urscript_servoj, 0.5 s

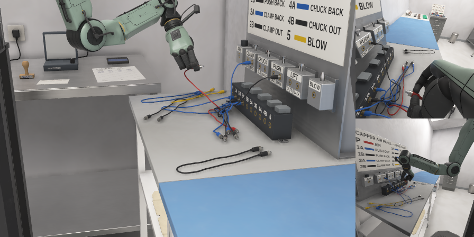R joints -33 12 96 -40 -112 131, 552 130 156, 43 1 -90, -22 -97 -12, 0, tips 22 42 128, 25 66 130, 8 54 76, -13 52 67. Torso joints 833. Base. Camera 219 -1326 477, 17 93 -32, 98 -18 -1
servoj([-0.5799, 0.2110, 1.6801, -0.6990, -1.9590, 2.2905])
rq_move(255)
set_thumb([0.022, 0.042, 0.128])
set_index([0.025, 0.066, 0.130])
set_middle([0.008, 0.054, 0.076])
set_ring([-0.013, 0.052, 0.067])
set_torso([0.833])
set_base([0.000, 0.000, 0.0000])

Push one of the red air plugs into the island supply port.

servoj([-0.6310, 0.3764, 1.5110, -0.7290, -1.9548, 2.1134])
set_thumb([0.024, 0.052, 0.124])
set_index([0.026, 0.056, 0.125])
set_middle([0.008, 0.055, 0.074])
set_ring([-0.013, 0.053, 0.066])
set_base([0.000, 0.000, -0.0002])
